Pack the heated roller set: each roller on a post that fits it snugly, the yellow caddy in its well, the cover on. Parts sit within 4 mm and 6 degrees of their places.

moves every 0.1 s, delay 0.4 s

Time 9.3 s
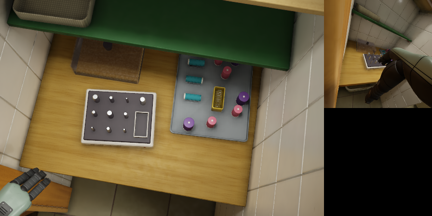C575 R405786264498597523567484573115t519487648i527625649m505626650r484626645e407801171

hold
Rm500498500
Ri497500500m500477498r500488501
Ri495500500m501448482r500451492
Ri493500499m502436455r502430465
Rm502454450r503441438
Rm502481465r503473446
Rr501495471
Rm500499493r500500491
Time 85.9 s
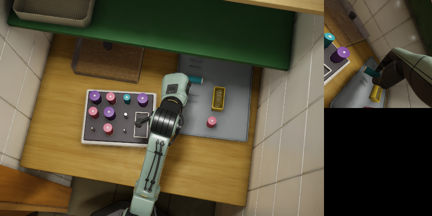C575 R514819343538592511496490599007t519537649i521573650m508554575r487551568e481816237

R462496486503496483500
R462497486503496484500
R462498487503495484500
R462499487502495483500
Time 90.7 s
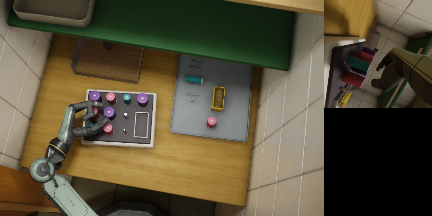C575 R459820331589533530470493595020t520529648i520583650m508552589r487548580e468819218

R545497530498508516500
R545499530498508515500
R545501529498507515500
R546505528498507516500
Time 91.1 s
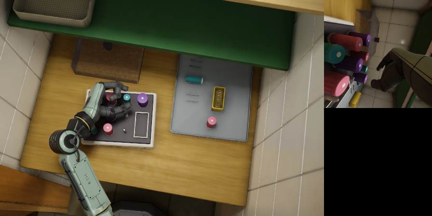C575 R478818344582554518484492598021t520528648i520584650m508553589r487548580e467817229

R546508528498508516500
R546513526498508516500
R544518524498507516500
R541526520498507515500
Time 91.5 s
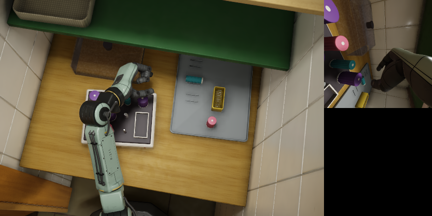C575 R498820356568573507497493600021t520528648i520584650m508553589r487548580e471813244

R537532515498507513500
R527534509499504509500
R517531504500502505500
R508519500
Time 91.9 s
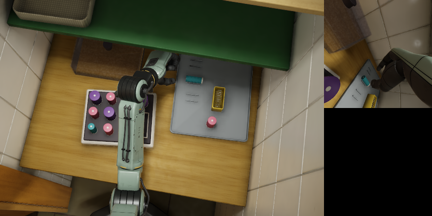C575 R516828366550587497510498599021t520528648i520584650m508553589r487548580e480808258

R502507500
hold
hold
hold
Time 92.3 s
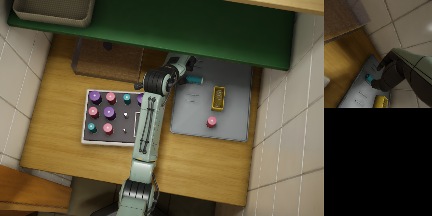C575 R525840368541591493515500599021t520528648i520584650m508553589r487548580e484806260

R503508499
R506517499
R506521499
R506519499t500501500i500498500
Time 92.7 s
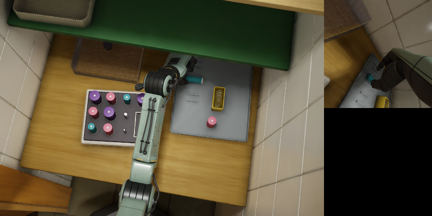C575 R525841368542591494515500599021t520528648i520584650m508553589r487548580e484806259

R504514499t500505500i501495500
R502508499
Rt500504500i501495500
Rt500503500i500495500
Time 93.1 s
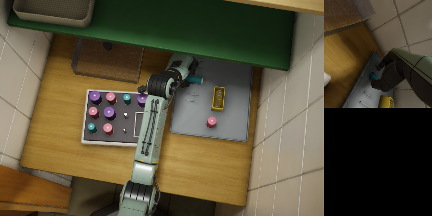C575 R527849368542591494515500599021t520528648i520584650m508553589r487548580e485807258

R500500500t500503500
Rt500503500i500495500
Rt500504500i501495500
Rt499501500i500497500
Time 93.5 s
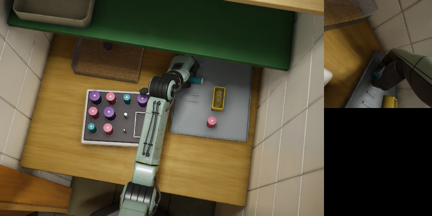C575 R528851368542591494515500599013t520533648i521578650m508552589r487548580e485807258

Rt500505498i501494498m500500499r500500499
Rt501512497i502488496m500500496r500500497
Rt502518495i503484494r500500496
R499498500m500500496r500500496
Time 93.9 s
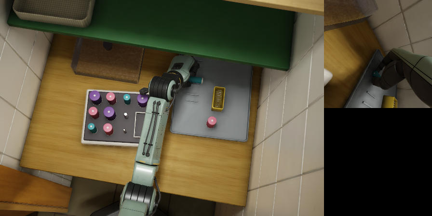C575 R528851368542591494515500599009t520535649i521574651m508552589r487548580e485807258

R498489498t502518495i503484495m500500496r500500496
R495478495500501502500m500500496r500500497
R490473489501501509500m500500496r500500497
R485475483502500515500m500500496r500501497
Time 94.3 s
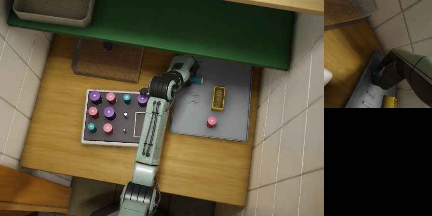C575 R528850368542591494515500599007t520536648i522572650m508553585r487548576e485807258

R484479481502500517500
R485483481502500518500m500500497r500501497
R485486482502500518500
R484488482502500518500m500501498r500501498
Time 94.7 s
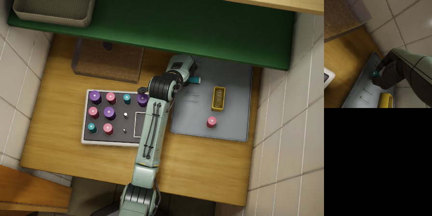C575 R523840363531595496515500599007t520537648i522573650m508553580r487548571e485808255

R484488481502500519500
R484488481502500519500t503517495m500501499r499502499
R484490481502500518500
R484491481502500519500
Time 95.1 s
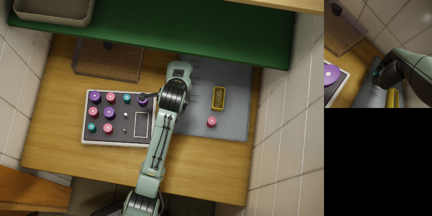C575 R515834356505600500515500599007t520537648i522573650m508553577r487550568e487810250

R483491481502500519500
R483491480502500519500
R483492480502500518500
R483493481502500518500
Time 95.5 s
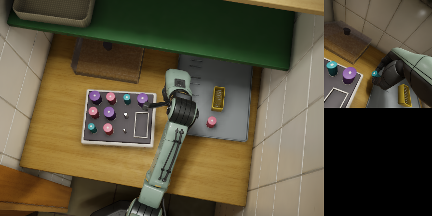C575 R506829347478597504515499599008t520537648i522573650m508554576r486552567e489813244

R483493481502500519500
R483493481502500519500
R483494481502500518500
R482494481502500518500
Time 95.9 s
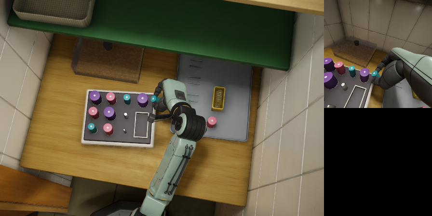C575 R497825339453588508515500599008t520537648i522573650m508554576r486552567e488815236

R482494480503499518500
R482495480503499518500
R481497480502500518500
R480499480502500518500
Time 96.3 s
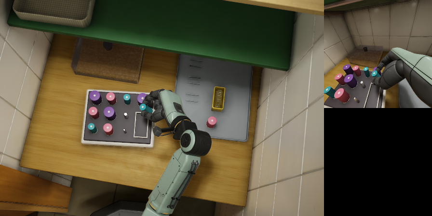C575 R488821331431571511516500599008t520537648i522573650m508554576r486552567e485817227

R479503480502500514500
R481507481501500509500t503518495i501484495
R488505488
R496502496
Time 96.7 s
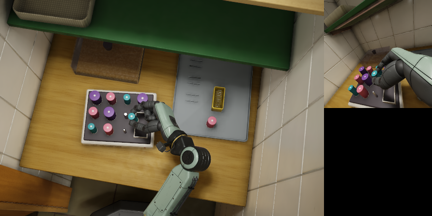C575 R479819322414550513515500599008t520537648i522573650m508554576r486552567e479819217

hold
hold
hold
hold
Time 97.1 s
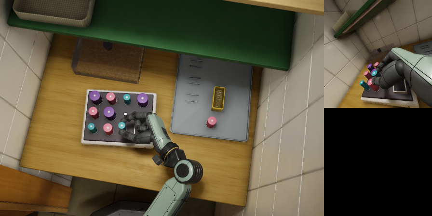C575 R473820317411542514516500599007t521537648i521573650m508554576r486552567e474819210

R501502500501500500500t503525491i504475490
R502505500503500500500t504532487i506468486
R502508500t504533486i506468485
R501511500t504534486i507466485
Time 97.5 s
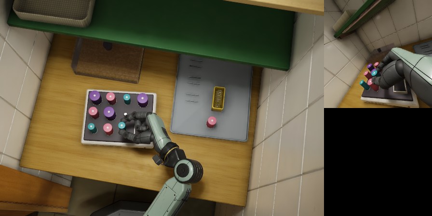C575 R473820317411542514515500599007t521537648i521573650m508554576r486552567e474819210

R500514500
R500518500
R499523500
R499525499
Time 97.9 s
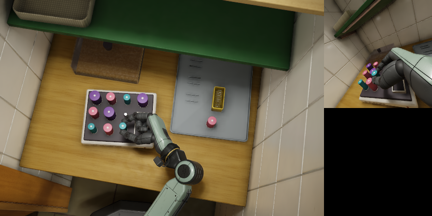C575 R474823317411542515515497599006t521538648i521573650m508554576r486552567e474819209

R499519499
R500512500t502526491i505474490
R499506500t500509498i501491498
R499503500t498500500i499500500
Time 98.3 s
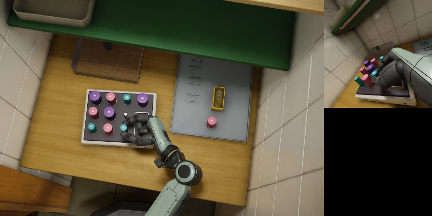C575 R474832317410542515515497599006t522538648i521573650m508554576r486552567e473819209

R499500500t498500500i498500500
R499499500t498500499i499501499
R499498500t499500499
R499497500t499498499i499503499
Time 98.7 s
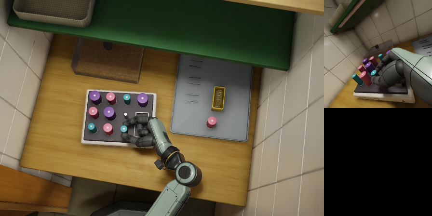C575 R474833317410542515515497599008t523537649i522574651m508554576r486552567e473819209

Rt499494500i499507500m500499503r500499503
R501497500t498494500i499507500m500497505r500499506
R509491499t498497500i499504500m500499509r500499506
R518484498499503499500r500499507
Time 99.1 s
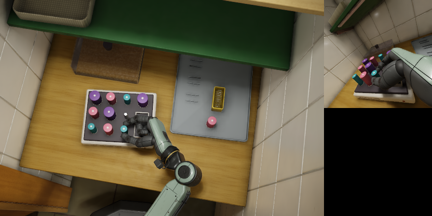C575 R474832317411542515515497599011t522535648i521576650m508554576r486552567e473819208

R525484497498509498500t499501501i500499500m500500505r501499506
R528487497496514498500m499499504r501498505
R527491497495516497500m499500503
R525494497495517497500t500498500i500502500
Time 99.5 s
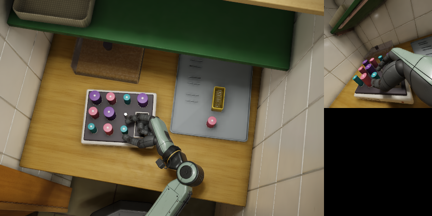C575 R478829316411543516517498598018t520530648i520582650m509552584r486550575e473819209

R524496498496517497500t500494500i499505500m500501502
R524496498496517497500t500494500i499505500
R524497498495517497500
R524497499496517496500i500502500
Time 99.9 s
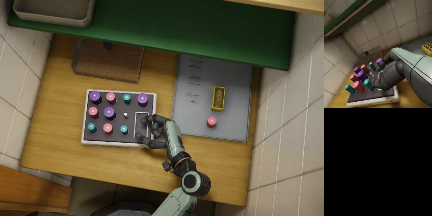C575 R490824316419548533540503592017t519531649i520582650m508552588r487548579e470819206

R524498499496517496500
R523498499495517497500
R523498499495518497500
R523499499496518496500
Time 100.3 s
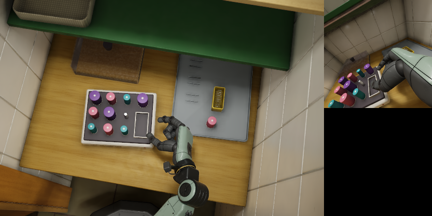C575 R502823315432554549562506578026t519525649i519587650m508552589r487548580e467819202

R523500500496517496500
R523500500495517497500
R524500501495517497500
R524500501496517496500
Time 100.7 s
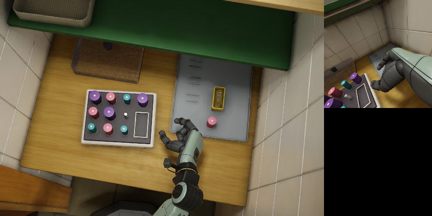C575 R513822315450561561581508559026t519525649i520588650m508552589r487548580e465818200

R523501501496517496500
R522502502495518497500
R522504503495518497500
R523505504495517496500
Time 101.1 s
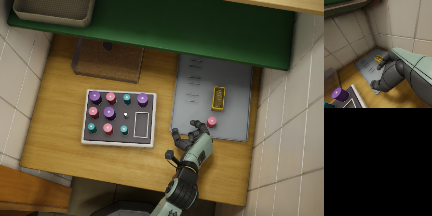C575 R525823315469567568593507535026t519525649i520588650m508552589r487548580e466819200

R523508505495517496500
R522510506495517497500
R518516508496513498500
R514520509498509498500
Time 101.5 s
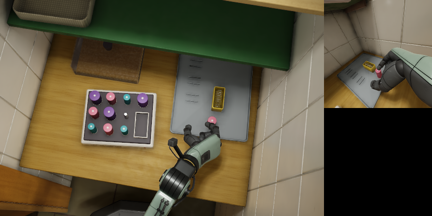C575 R536824316491573568599504509026t519525649i520588650m508552589r487548580e470819204

R508514506
R502505502499501500500
R500500500
hold
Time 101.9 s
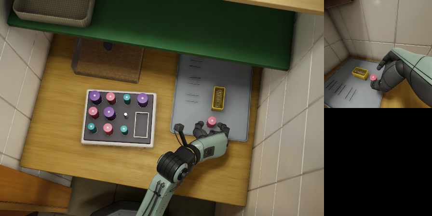C575 R545831319507576564599500489026t519525649i520588650m508552589r487548580e474819210

hold
R501508504
R501516507
R501519508
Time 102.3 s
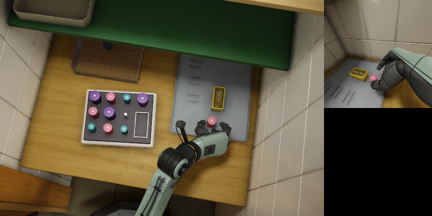C575 R546832320507577564599500488026t519525649i520588650m508552589r487548580e475819211

R501518507t500503500i500498500
R500513506t500506500i500495500
R500507504t500506500i500495500
R500503501t500506500i500495500
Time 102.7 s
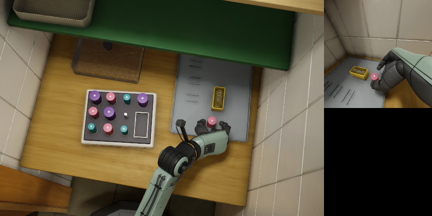C575 R546838322507577564599500488026t519525649i520588650m508552589r487548580e475819212

R500501500t500505500i500494500
Rt500505500i501494500
Rt500505500i501494500
Rt500503499i500496499
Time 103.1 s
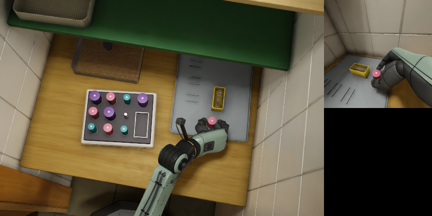C575 R546842324507577564599500488018t519531649i520583650m508552589r487548580e475819212

Rt501509497i501490497m500500498r500501498
Rt501516495i502484495m500500496r500500496
R499498500t502518495i503483495
R495491500t501518495m500500496r500500496
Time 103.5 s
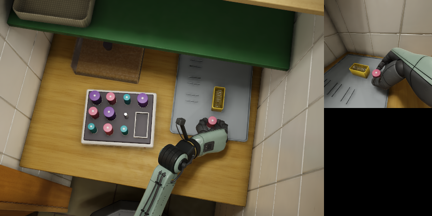C575 R546842324507577564599500488012t520534649i520579651m508552589r487548580e475819212

R488482500500499500500m500500496r500500497
R474478502500495500500i502483495m500500496r500500497
R461479503500490500500m500500496r500501497
R455481503500487500500
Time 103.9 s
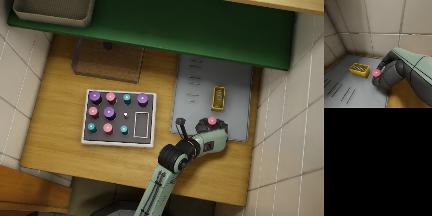C575 R545840324507577564599500488011t520535649i521578650m508552585r487548575e475819212

R454483502500486500500m500500496r500501497
R454483503500485500500
R453484503500485500500m500501497r500501497
R453485504500485501500
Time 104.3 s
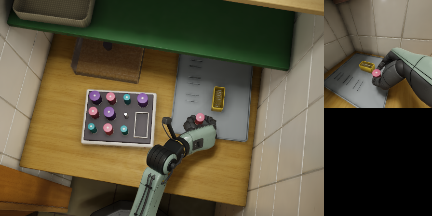C575 R530831325500577564600500501011t520535649i520578650m508553580r487549571e474819208

R453486504500485501500
R453487503500485501500t502518495m500501499r499501499
R452488503500485501500
R451489504500485501500
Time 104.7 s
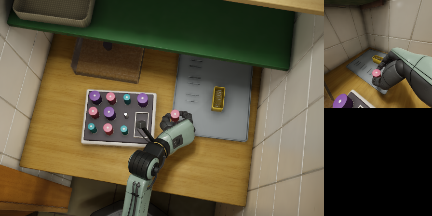C575 R509824327486577563598499522011t520535649i520578650m508553577r487550568e473819204

R453492504501486501500
R460500503500490500500
R470506502500494500500
R483505502
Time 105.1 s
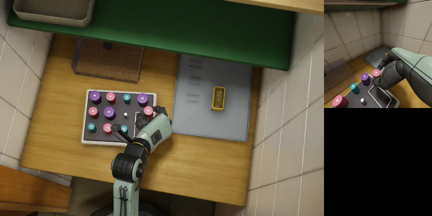C575 R487818328473577558591500542012t520535649i520578650m508554576r486551567e474819204

R494502501500499501500
hold
R501500500
hold
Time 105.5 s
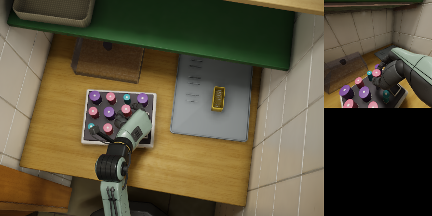C575 R473819329468577555586499551012t520535649i520578650m508554576r486551567e475819204

hold
R499503499t502521493i503480493
R498506499t503532488i505469488m500500501r500500501
R499509499t504534487i506468487
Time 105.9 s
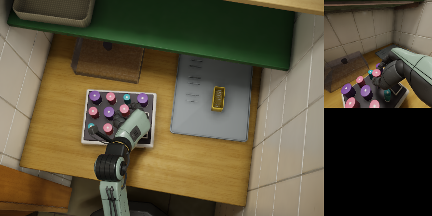C575 R473819329467577555586500551012t520535649i520578650m508554576r486551567e475819204

R500511499i506467487
R500515500
R500518500
R501522500
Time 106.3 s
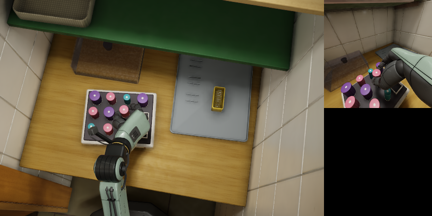C575 R473822329467577555586500551011t520536648i520577650m508554576r486551568e475819202

R501525500
R500520500
R500512500t502526491i502475491m500500499r500500499
R500506500t500509498i500491498m500500499r500500499
